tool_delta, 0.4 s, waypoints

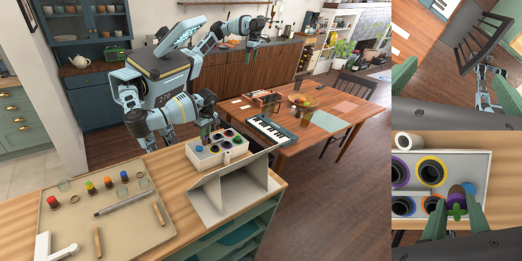R 55 588 774, 0 100 0, -73 0 -68, 28. L 365 367 1306, 0 100 0, -59 0 -81, 110. Base. Camera 756, 1 58 81, 100 -1 0

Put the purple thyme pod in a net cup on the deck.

R551381500500500497472 L500500500500500500500 B500500500
